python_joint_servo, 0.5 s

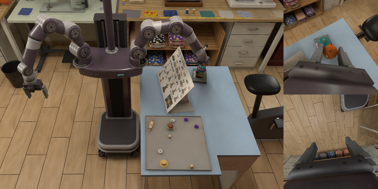R joints 43 13 27 102 0 38 -43, 322 -432 248, 0 0 -100, 0 100 0, 94. L joints 90 22 45 78 -77 29 -63, -48 684 206, -47 41 -78, 66 75 0, 48. Torso joints 805. Base. Camera 1305 184 1374, -66 2 -75, 1 100 1
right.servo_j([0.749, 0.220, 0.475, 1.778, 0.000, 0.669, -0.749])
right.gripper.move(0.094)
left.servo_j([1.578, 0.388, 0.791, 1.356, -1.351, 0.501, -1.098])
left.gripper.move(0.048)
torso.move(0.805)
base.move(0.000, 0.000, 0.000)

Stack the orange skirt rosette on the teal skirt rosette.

left.servo_j([1.602, 0.393, 0.809, 1.337, -1.389, 0.495, -1.073])
left.gripper.move(0.038)
